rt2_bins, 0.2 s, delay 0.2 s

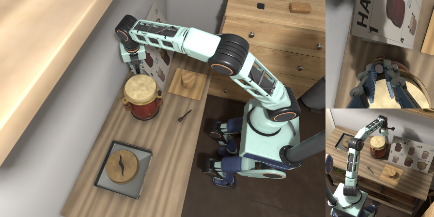R 649 -70 223, 7 -17 -98, -88 -47 2, 17. Base. Camera 344 481 950, 15 -46 -88, -96 -28 -2

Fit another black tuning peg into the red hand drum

0 128 128 124 128 128 128 255 128 128 128
